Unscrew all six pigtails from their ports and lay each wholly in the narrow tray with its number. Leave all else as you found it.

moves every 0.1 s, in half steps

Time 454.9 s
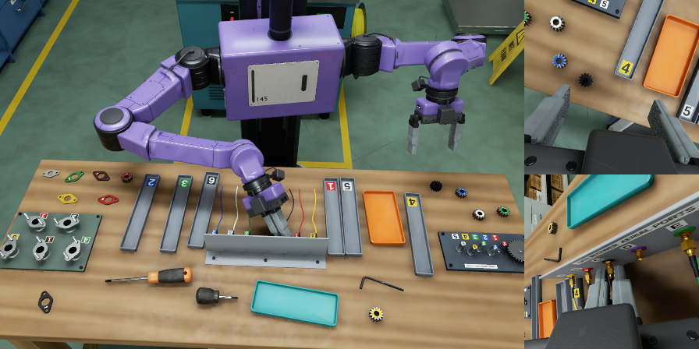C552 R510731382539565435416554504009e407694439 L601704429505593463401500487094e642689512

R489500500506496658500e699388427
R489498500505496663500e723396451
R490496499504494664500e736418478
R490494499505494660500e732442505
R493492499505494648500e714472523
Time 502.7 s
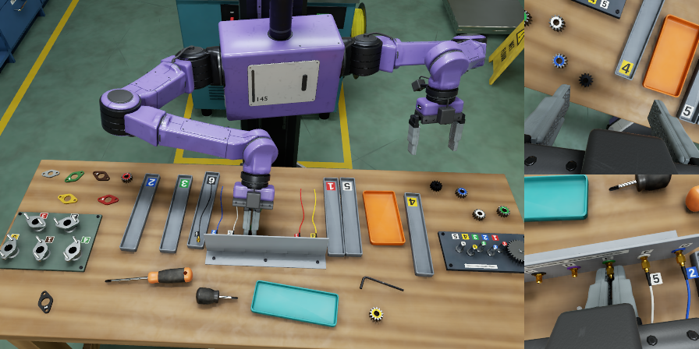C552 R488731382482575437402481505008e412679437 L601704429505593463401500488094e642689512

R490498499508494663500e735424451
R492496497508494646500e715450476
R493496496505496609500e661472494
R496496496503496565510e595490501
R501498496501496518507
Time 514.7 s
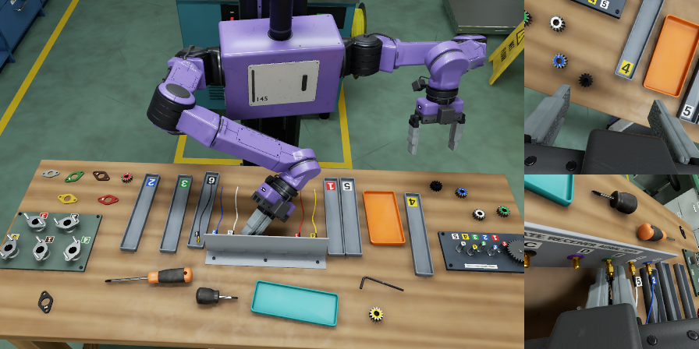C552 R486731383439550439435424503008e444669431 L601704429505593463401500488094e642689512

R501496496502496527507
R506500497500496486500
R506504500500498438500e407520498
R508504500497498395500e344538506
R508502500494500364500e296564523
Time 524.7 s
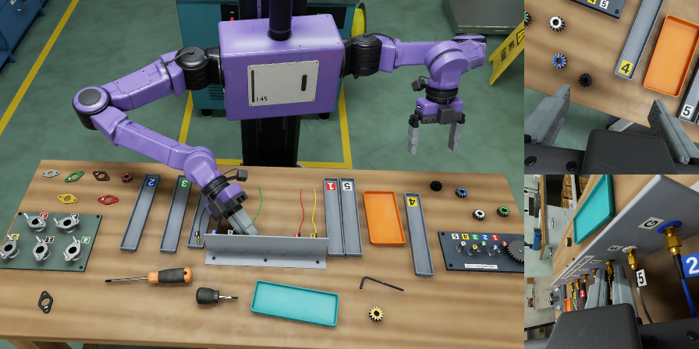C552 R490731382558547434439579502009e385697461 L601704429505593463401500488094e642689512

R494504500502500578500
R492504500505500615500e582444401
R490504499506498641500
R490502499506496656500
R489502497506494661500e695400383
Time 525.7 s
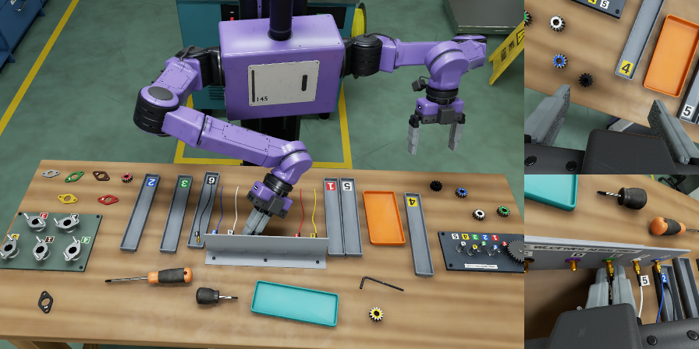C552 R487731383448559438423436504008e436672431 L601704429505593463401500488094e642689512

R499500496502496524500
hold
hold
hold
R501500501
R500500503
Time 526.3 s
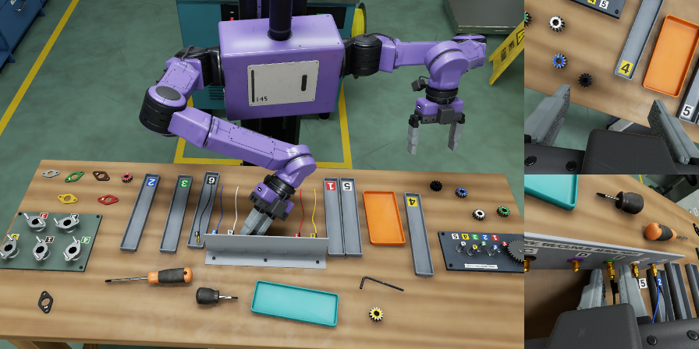C552 R487731382445556437428431502020e440671431 L601704429505593463401500488094e642689512

R501500513
R500500523
R500500525
R500500523
hold
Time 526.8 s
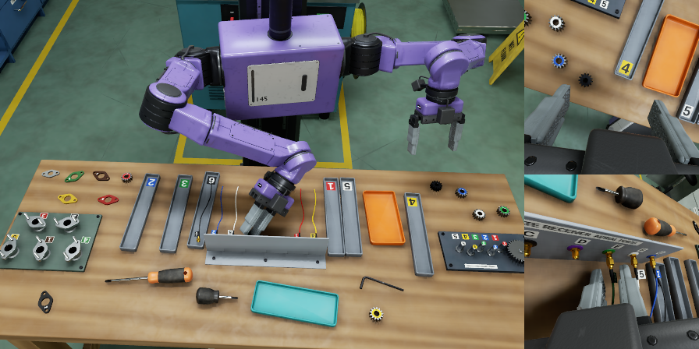C552 R487731386445555437428431502020e440669431 L601704429505593463401500488094e642689512

R499500507500502500480
hold
hold
R500500500501500501500
hold
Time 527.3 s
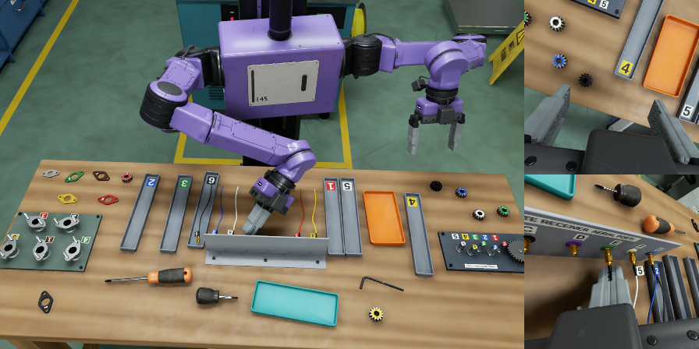C552 R487731386445555438428431503003e441668432 L601704429505593463401500488094e642689512

R500500503
R501500507500500500500
hold
hold
hold
R500500508501500504500
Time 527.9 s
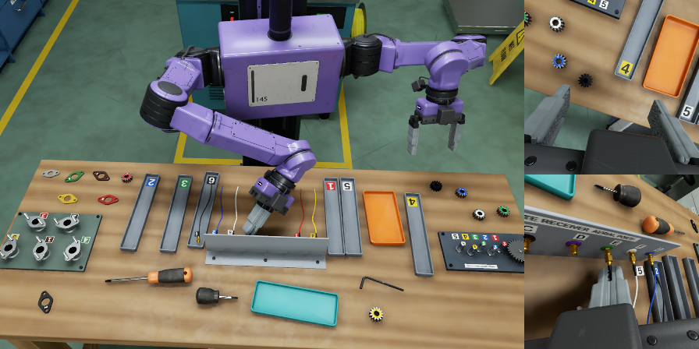C552 R487731386445555437428430503003e441668432 L601704429505593463401500488094e642689512

R501500510501500507500e511498500
R501498510501500513500e520498500
R501498510501500516500
hold
hold
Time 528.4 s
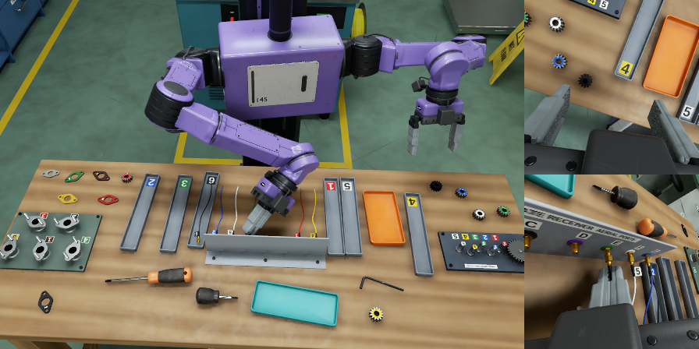C552 R487731386441550437434425502003e444668432 L601704429505593463401500488094e642689512

hold
hold
R501500504
R501500501500500500512
R500500500
hold
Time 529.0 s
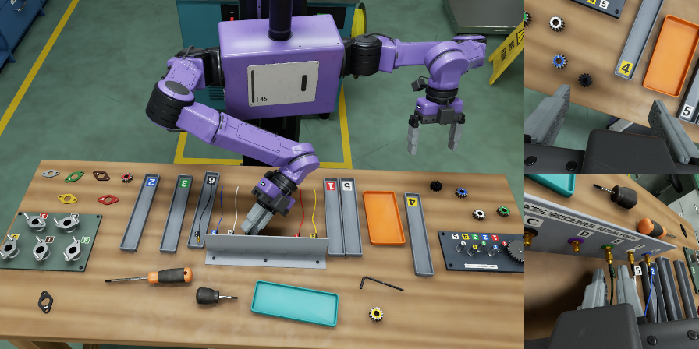C552 R487731387440550437434425502015e444668432 L601704429505593463401500488094e642689512

hold
R500500497501502499500
R501500499501502493500
R501500499501500482500
R503502492498500462500e438522497
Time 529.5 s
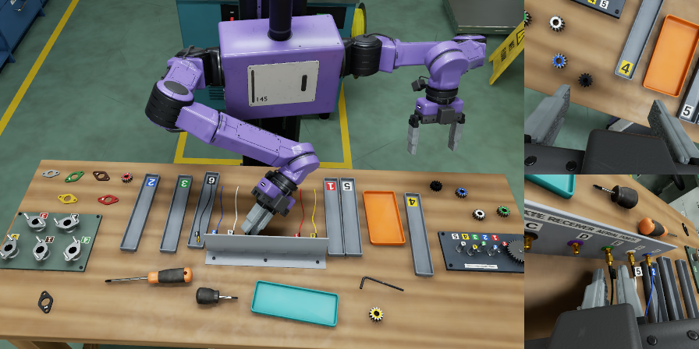C552 R487731386442552438432427502015e443668432 L601704429505593463401500488094e642689512

R503502486497500438500e400536502
R504502482497500410500e360554513
R506502480495500388500e335572530
R506500483495500377500e322582552
R507498487494500378500e332588567
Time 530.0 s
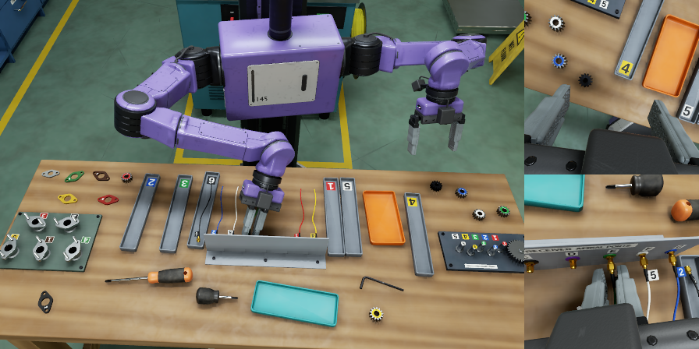C552 R488732383478575437403475503015e419678434 L601704429505593463401500488094e642689512

R504496493495500397500
R504496496495500422500
R504496499496498451500
R503498500497498475485
R500498500500498503500
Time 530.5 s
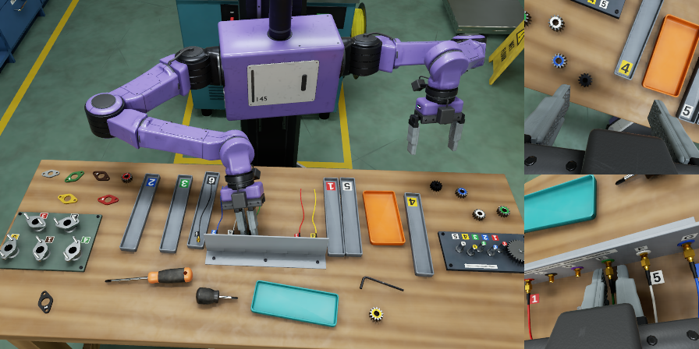C552 R489732383517574435403525503008e400688444 L601704429505593463401500488094e642689512

R497498500502500533500
R493500499503500571500
R493498499502500603500e633434429
R490498499503500624500
R492498497503498627500e677432444
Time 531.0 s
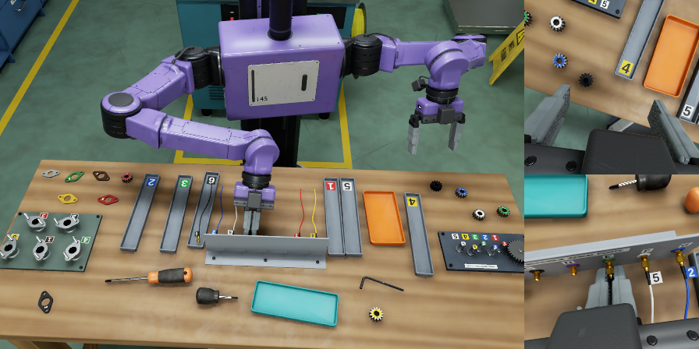C552 R488732383482575437402480505008e416679435 L602704429505593463401500487094e642689512

R493496496505496609500e654450464
R494498497503496582500e617470481
R496498496502496552500
R499500496502496530512
R499500496
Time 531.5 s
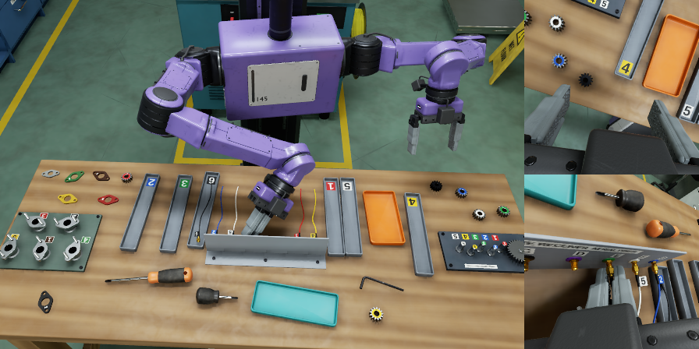C552 R487731383446556438426433503016e439672431 L601704429505593463401500488094e642689512

R500500497
hold
hold
R501500501
R501500504
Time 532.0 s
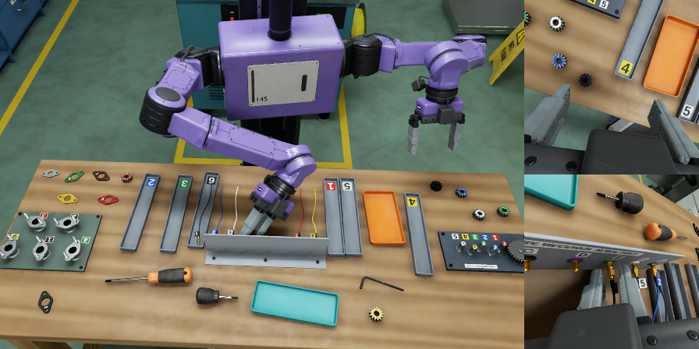C552 R487731382445555438428431502020e440672431 L601704429505593463401500488094e642689512

R500500514
R499500524
R500500525
R499500521
R500500511
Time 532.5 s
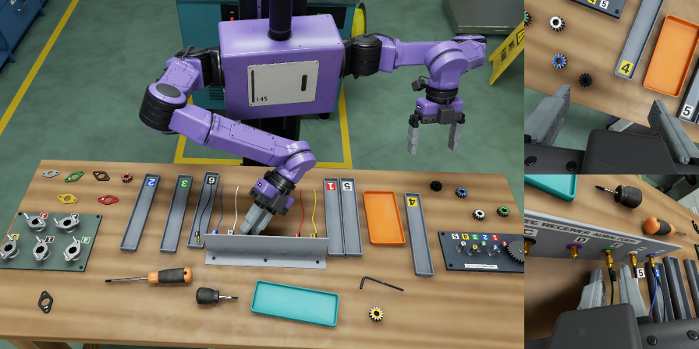C552 R487731386445555437428431502020e440670431 L601704429505593463401500488094e642689512

R500500506500500500480
hold
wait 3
R501500504
R501500507
hold
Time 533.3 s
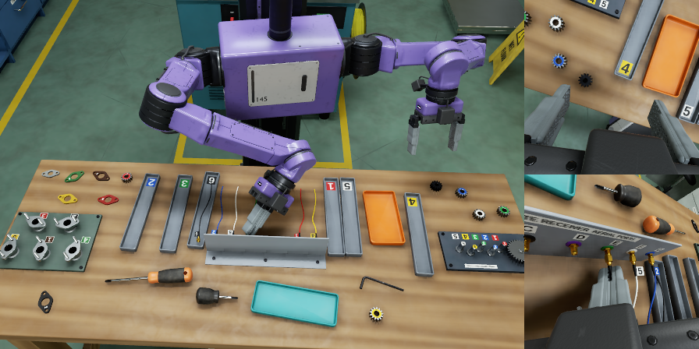C552 R487731386445555437428431502003e440669432 L601704429505593463401500488094e642689512

hold
hold
R501500510501500504500
R501498510500500508500
R501498510501500513500e521496498
R501498510501502516500e524496498
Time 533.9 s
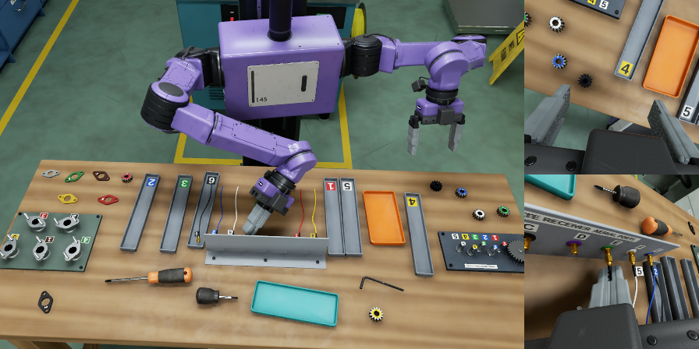C552 R487731386443553437430428502003e442668432 L601704429505593463401500488094e642689512

Re520496500
R501498510501500507500
hold
R501500510501500501500
hold
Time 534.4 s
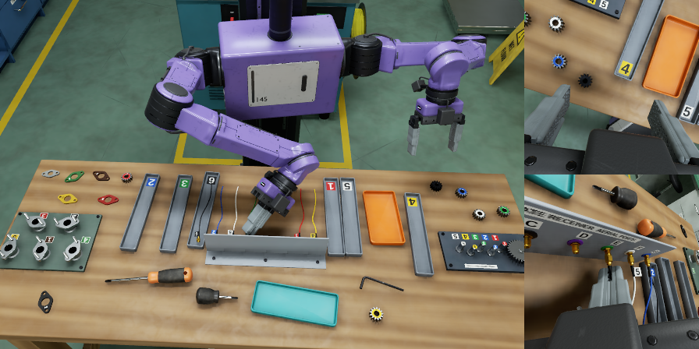C552 R487731386441550437434425502003e444668431 L601704429505593463401500488094e642689512

hold
R501500504
R501500501503500500512
R500500500
hold
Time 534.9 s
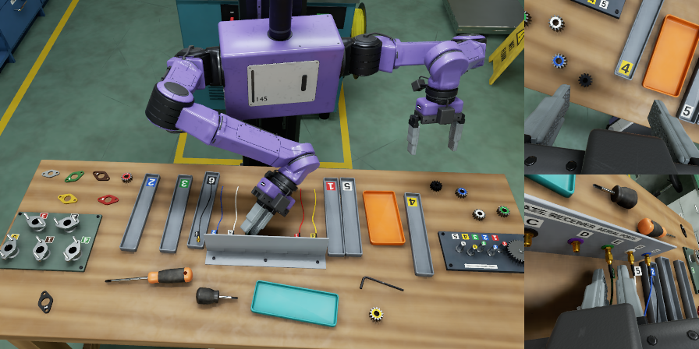C552 R487731387440550437434424502015e444668431 L601704429505593463401500488094e642689512

hold
hold
R500500500500500492500
R501500499499500482500
R503500492497500460500e439522499
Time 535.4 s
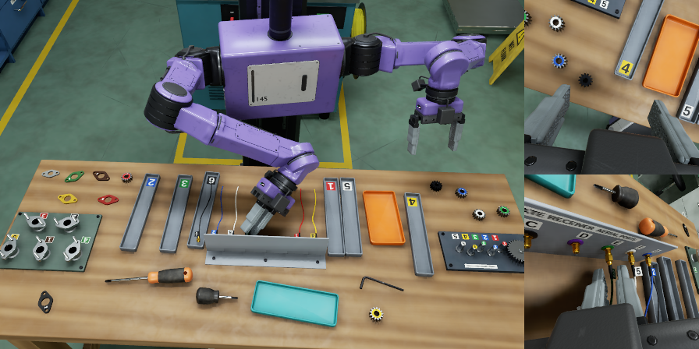C552 R487731386442552438432427502015e442669431 L601704429505593463401500488094e642689512

R504502484497502438500e405540502
R504502482497502410500e363558513
R506502480495502388500e337574530
R506500483495500377500e325584552
R504498487494500378500
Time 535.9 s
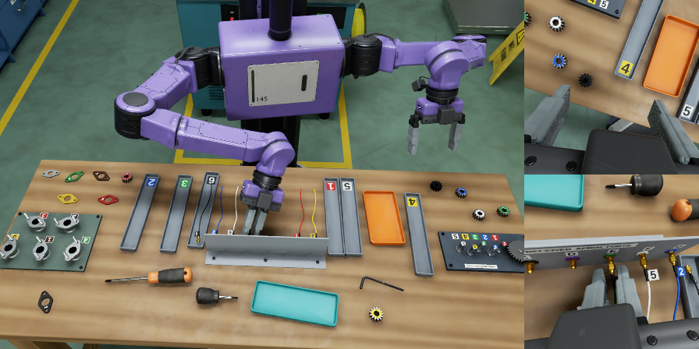C552 R488732384478575437403475504015e419679434 L601704429505593463401500488094e642689512

R504496493494498398500
R504494496494498421500
R504496499496498451500
R504498499498500473485
R500498500500500503500
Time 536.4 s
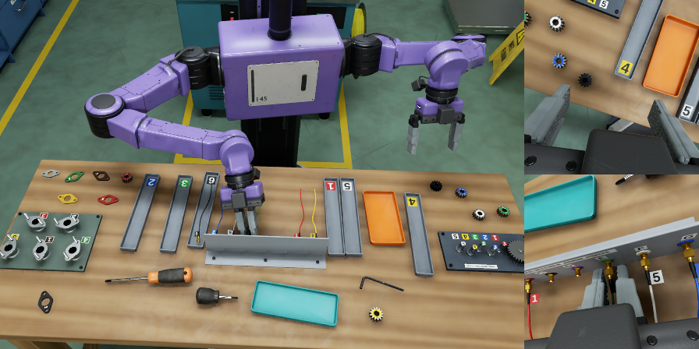C552 R489732383517574435403525503015e400688444 L601704429505593463401500488094e642689512

R497500500502500533500
R494500500503500571500e586458444
R492500500503500605500
R490500499505498623500e664430429
R492498497505498629500e678432443
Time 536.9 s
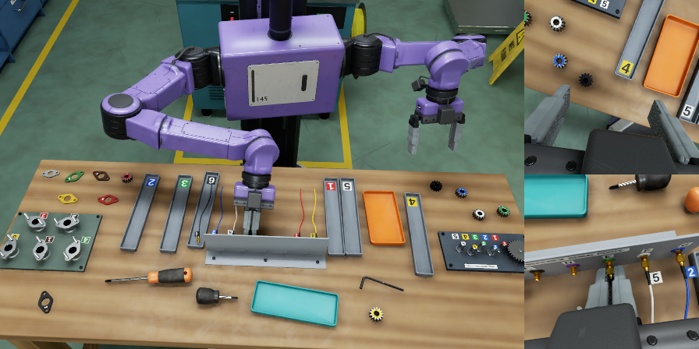C552 R488732383482575437402480505008e416680435 L602704429505593463401500487094e642689512

R493498496505496609500e654448464
R494498497505496583500e619466480
R496498496502496552500
R499500496502496530512
R499500496
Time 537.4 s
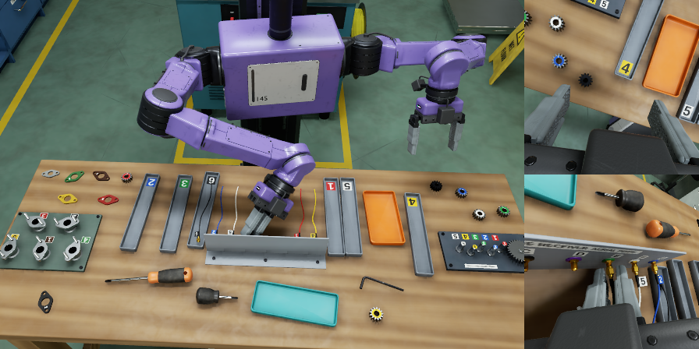C552 R487731383446556438426432503020e438672431 L601704429505593463401500488094e642689512

hold
hold
hold
R501500501
R501500504
R501500516
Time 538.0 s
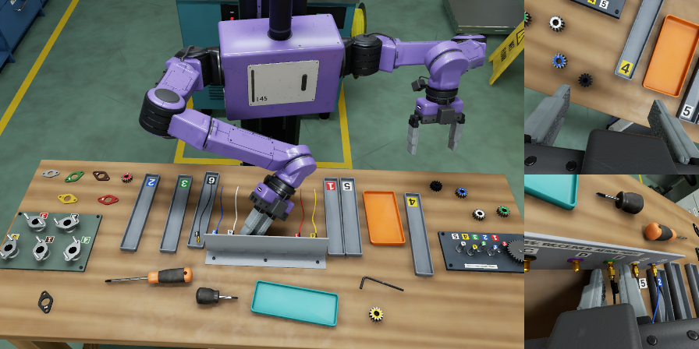C552 R487731382445555438428431502020e439672430 L601704429505593463401500488094e642689512

R499500524
R500500525
R500500520
R500500511
R500500506500500500480
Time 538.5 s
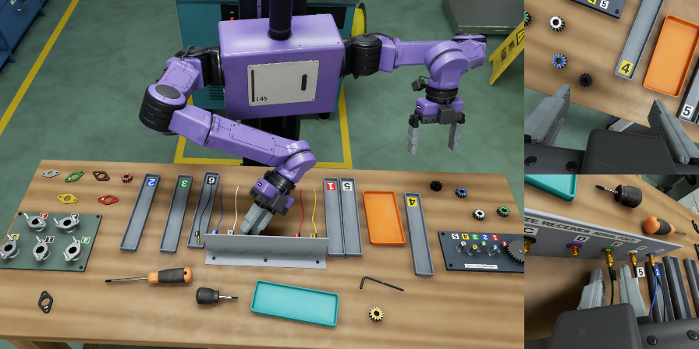C552 R487731386445555437428431502020e440670431 L601704429505593463401500488094e642689512

hold
hold
hold
hold
R501500504
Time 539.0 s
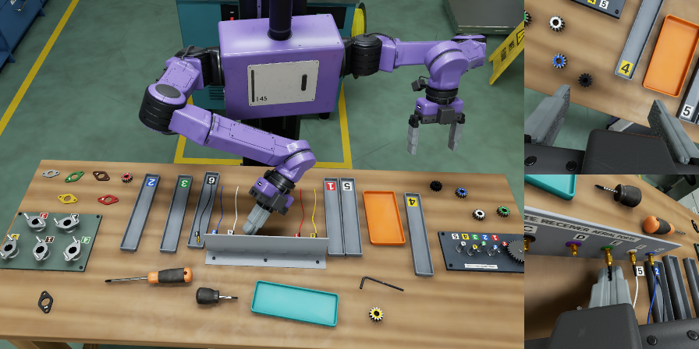C552 R487731386445555437428431502003e440670431 L601704429505593463401500488094e642689512

R501500507
R500500508
hold
hold
hold
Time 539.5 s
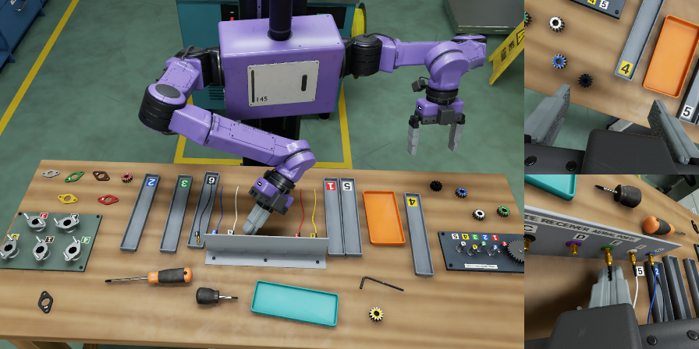C552 R487731386445555437428431502003e440669431 L601704429505593463401500488094e642689512

R501500510501502504500
R501498510503502508500e514498500
R501498510501502513500
R501498510501500516500
hold
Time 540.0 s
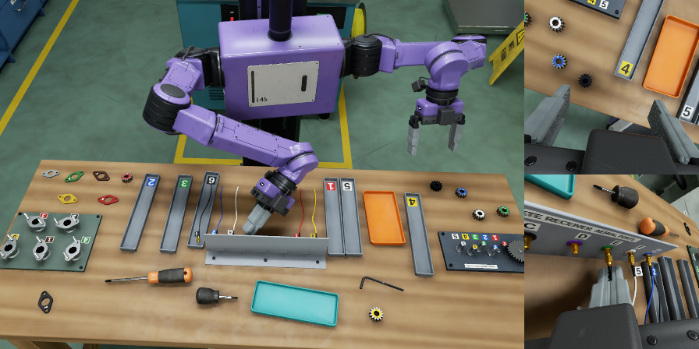C552 R487731386441551437433426503003e442669431 L601704429505593463401500488094e642689512

hold
hold
hold
R500500506
R501500501501500501512
R500500500
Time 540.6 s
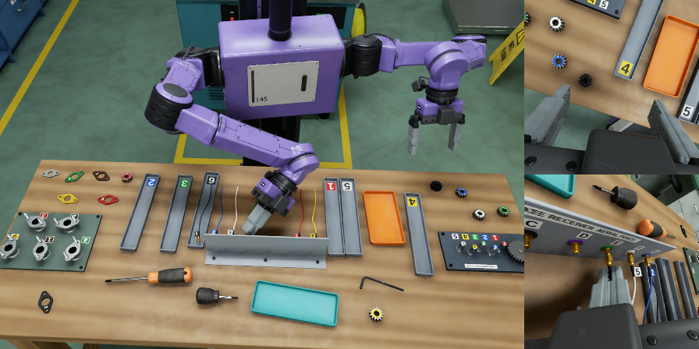C552 R487731387440550437434425502015e443669431 L601704429505593463401500488094e642689512

hold
hold
R499502499501502499500
R500502500500502492500
R501500499499500482500
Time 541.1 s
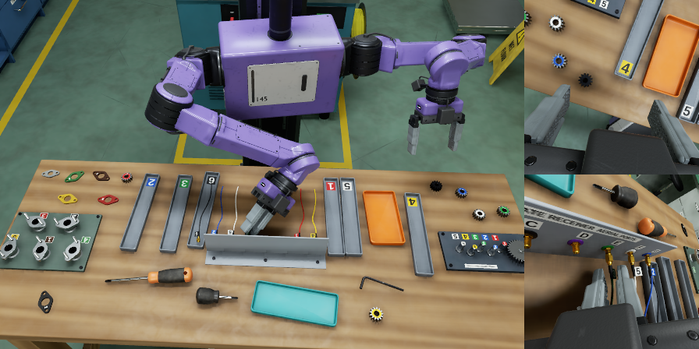C552 R487731386441551438433426502015e444669431 L601704429505593463401500488094e642689512

R503500492497500460500e436524499
R504500484497500438500e402542502
R503502480497500410500e363562513
R506502480497500390500e336574532
R506500483495500377500e326582553
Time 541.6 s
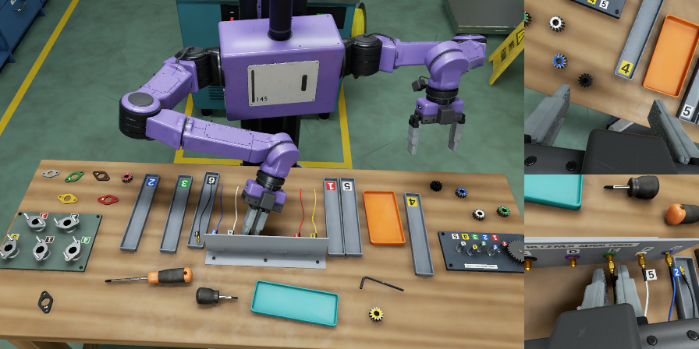C552 R488732384472573437406466503015e425677432 L601704429505593463401500488094e642689512

R507498487495500377500e335580570
R506496491494500395500e365572571
R504494496495498422500
R503496500496498451500
R503498500497498475485
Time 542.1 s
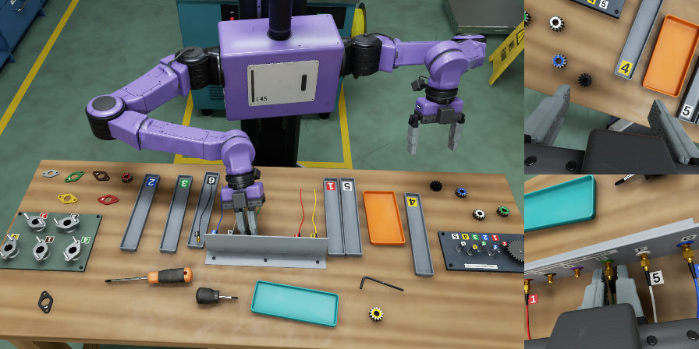C552 R489732383516575435403524503013e401689443 L601704429505593463401500488094e642689512

R501500501499500504500
R496500499502500533500
R493500499503500571500
R493498499505500603500e630434429
R490500499505500623500
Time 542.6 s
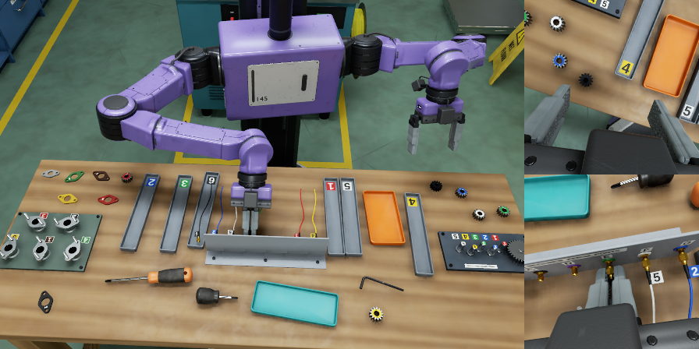C552 R488732383489577437401489504008e409684438 L602704429505593463401500487094e642689512

R492498497505496629500e675432443
R492496497503498610500e654448461
R493498496502500586500
R494498497502500555500
R497498497502500533512
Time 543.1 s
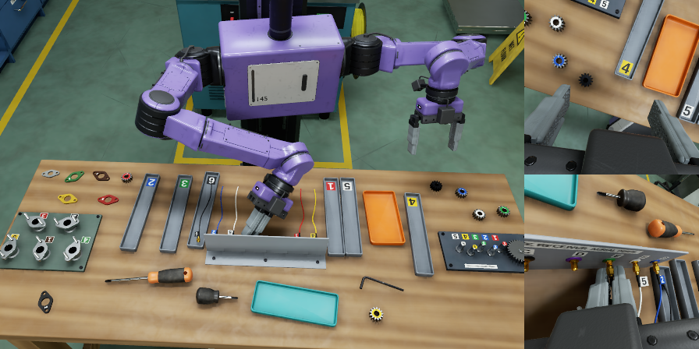C552 R487731383447557438425434503010e436674430 L601704429505593463401500488094e642689512

hold
R501500499
hold
hold
R499500501
R499500504
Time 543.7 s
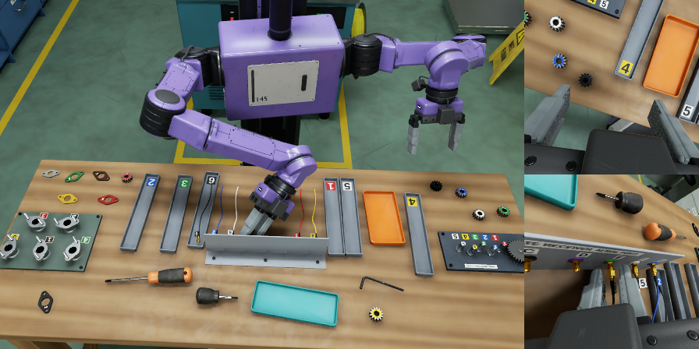C552 R487731382444555438428430502020e439673430 L601704429505593463401500488094e642689512

R500500514
R500500523
R500500525
R500500520
hold
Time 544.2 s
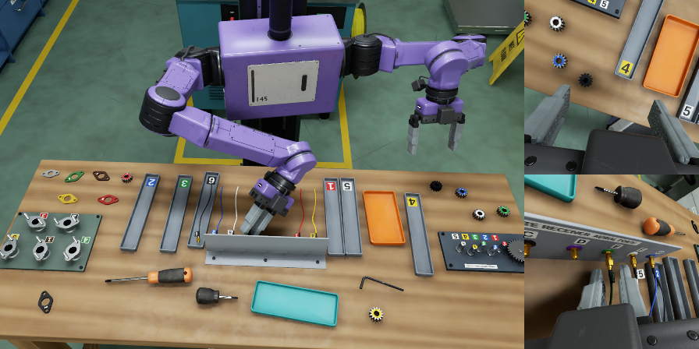C552 R487731386445555438428431502020e440671431 L601704429505593463401500488094e642689512

R500500506500500500480
hold
hold
hold
hold
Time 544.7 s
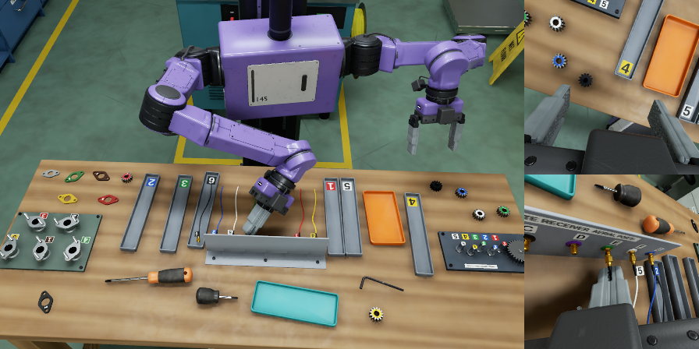C552 R487731386445555438428431502003e440670431 L601704429505593463401500488094e642689512

R500500503
R501500507
hold
hold
hold
hold
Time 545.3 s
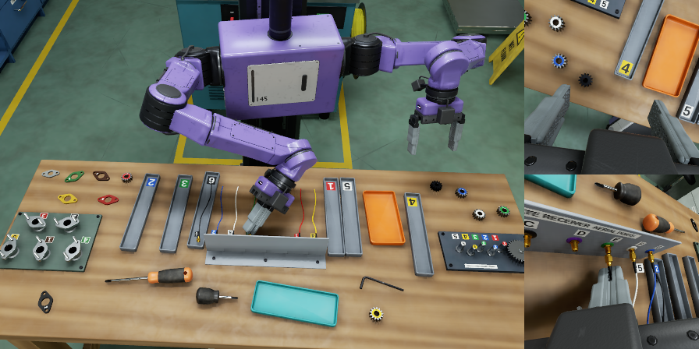C552 R487731387445555438428431502003e440670431 L601704429505593463401500488094e642689512

R500490506501500499500
R500478511503500494500e484492504
R500452514507502484500e469482511
R500430514513506476500e455474517
R494408511518508467500e438468526
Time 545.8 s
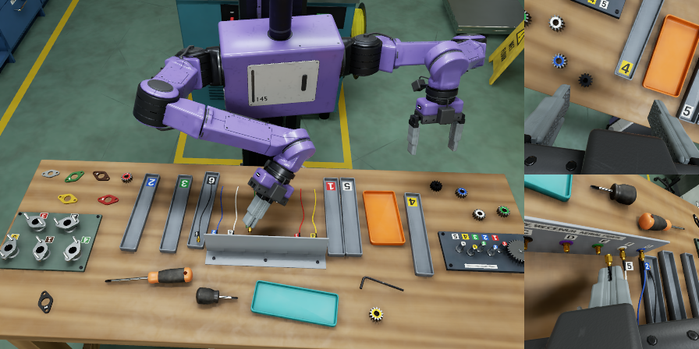C552 R487724389449562441423437501003e436668432 L601704429505593463401500488094e642689512

R482398510521508462500e427470531
R453406507521508459500e400484539
R424422506522508457500e379504546
R394446505520508460500e363526553
R374466502518508465500e360542561
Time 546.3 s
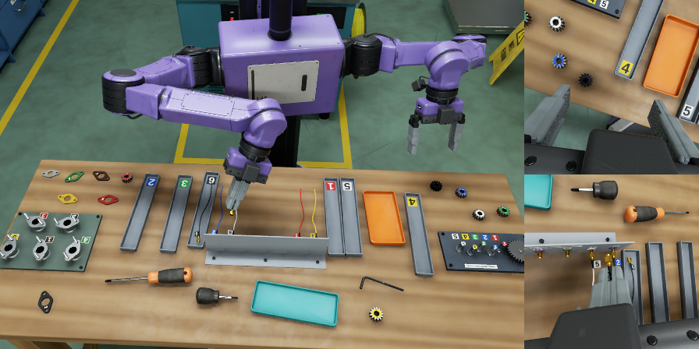C552 R476708390466581453409460497003e417665440 L601704429505593463401500488094e642689512

R363486502515508470500e367552568
R359500501515506473500e377560575
R359512498514506474500e390564580
R363522494513506476500e407562580
R383536488511504480500e430554568
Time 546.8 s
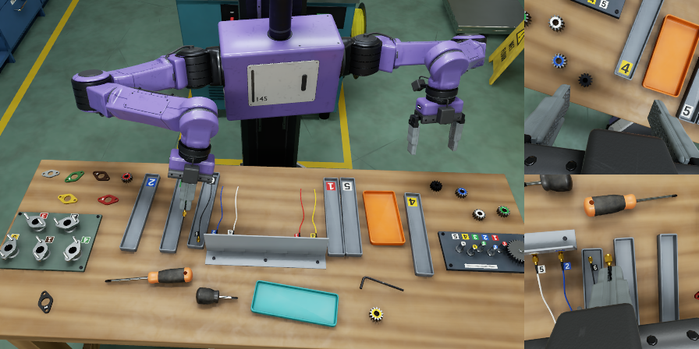C552 R449709390480591463403478498003e393677454 L601704429505593463401500488094e642689512

R408544485508504486500e449550551
R442542485e472536528
R469536486e485522516
R486524492
hold
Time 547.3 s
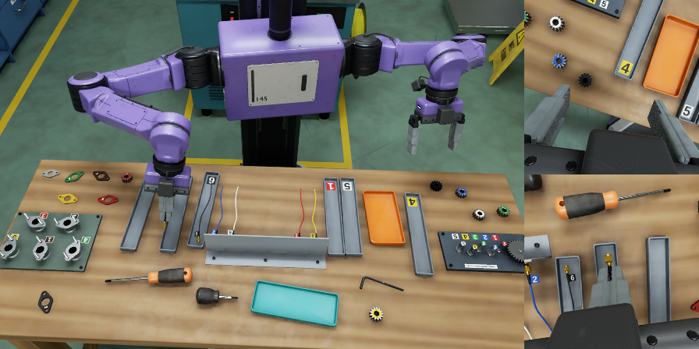C552 R440716387484593466402482499003e387683460 L601704429505593463401500488094e642689512

hold
hold
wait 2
R500510503
R499522504
R497542506
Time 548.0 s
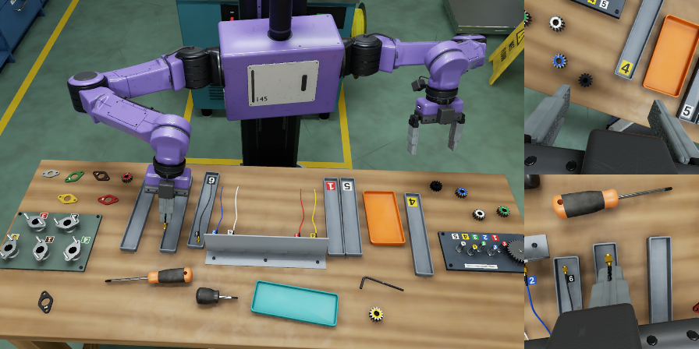C552 R439718387484592466402482499003e387684461 L601704429505593463401500488094e642689512

R499556504500498497500
R500568503
R500572503500496497500
R500568500500494500500
R500560500500494500500
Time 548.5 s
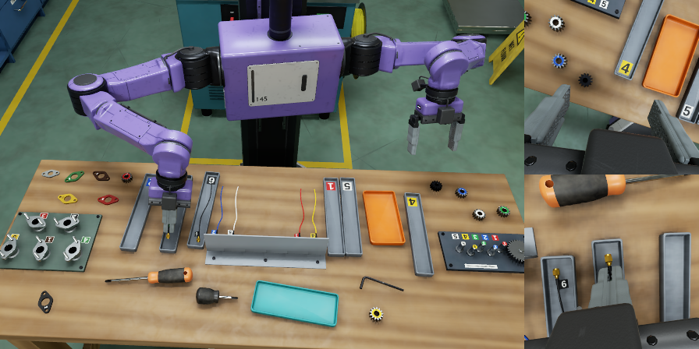C552 R439730388485593466401483497003e385687462 L601704429505593463401500488094e642689512

R500546500500494500500
R500532500
R500518500
R501510501500498500510
R501504501500498500506
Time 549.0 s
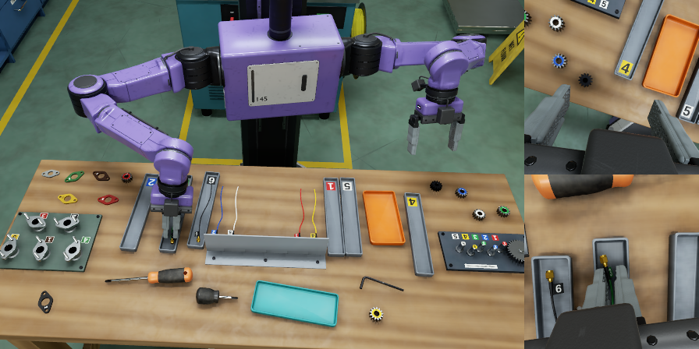C552 R439736388486593465402483494012e384689463 L601704429505593463401500488094e642689512

hold
hold
hold
hold
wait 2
R500486500
